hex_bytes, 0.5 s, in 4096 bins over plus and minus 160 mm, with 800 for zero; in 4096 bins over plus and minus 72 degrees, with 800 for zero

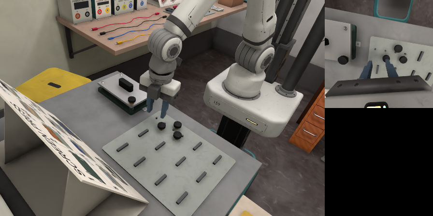R 33 477 562, 0 100 0, 89 0 -46, 38. Camera 544, 7 63 77, 99 -11 0

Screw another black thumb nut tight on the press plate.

7C19248A0805802572A7C
